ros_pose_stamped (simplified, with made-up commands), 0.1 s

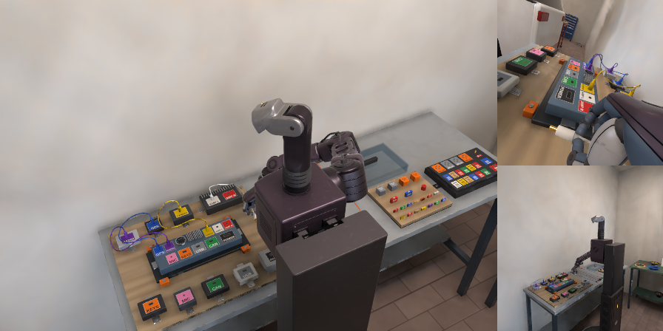R 427 -41 79, -31 16 -94, 25 97 8, 0, tips 14 30 90, 16 45 92, 6 37 53, -8 35 48, -18 34 43. Base. Camera -632 394 1311, 70 -28 -65, -42 -91 -6
pose: {position: {x: 0.4272, y: -0.0411, z: 0.0790}, orientation: {x: -0.117, y: -0.977, z: -0.061, w: 0.165}}
gripper: {position: 0.0000}
thumb: {thumb_x: 0.0144, thumb_y: 0.0302, thumb_z: 0.0902}
index: {index_x: 0.0162, index_y: 0.0452, index_z: 0.0916}
middle: {middle_x: 0.0055, middle_y: 0.0374, middle_z: 0.0531}
ring: {ring_x: -0.0081, ring_y: 0.0346, ring_z: 0.0477}
little: {little_x: -0.0180, little_y: 0.0341, little_z: 0.0435}
base: {forward: 0.0000, left: 0.0000, turn_left: 0.000}

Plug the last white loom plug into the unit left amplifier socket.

pose: {position: {x: 0.4295, y: -0.0324, z: 0.1058}, orientation: {x: -0.084, y: -0.990, z: -0.074, w: 0.081}}
gripper: {position: 0.0005}
thumb: {thumb_x: 0.0157, thumb_y: 0.0343, thumb_z: 0.0880}
index: {index_x: 0.0169, index_y: 0.0415, index_z: 0.0892}
middle: {middle_x: 0.0055, middle_y: 0.0375, middle_z: 0.0530}
ring: {ring_x: -0.0081, ring_y: 0.0347, ring_z: 0.0473}
little: {little_x: -0.0177, little_y: 0.0342, little_z: 0.0434}
base: {forward: -0.0001, left: 0.0000, turn_left: 0.000}
